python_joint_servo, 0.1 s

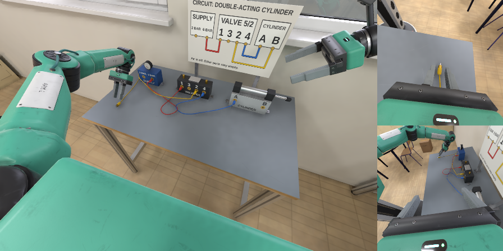R joints 65 36 -33 97 -71 89 -33, 590 -126 343, -5 82 -57, 100 4 -4, 110. L joints 88 44 -117 42 -76 113 171, 576 577 52, -69 4 -72, 7 100 0, 26. Torso joints 586. Base. Camera 127 26 570, 58 20 -79, 33 -95 0
right.servo_j([1.137, 0.625, -0.574, 1.693, -1.237, 1.557, -0.576])
right.gripper.move(0.110)
left.servo_j([1.534, 0.770, -2.048, 0.737, -1.320, 1.976, 2.977])
left.gripper.move(0.026)
torso.move(0.586)
base.move(0.000, 0.000, 0.000)

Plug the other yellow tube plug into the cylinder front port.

left.servo_j([1.509, 0.781, -2.045, 0.749, -1.315, 1.952, 2.990])
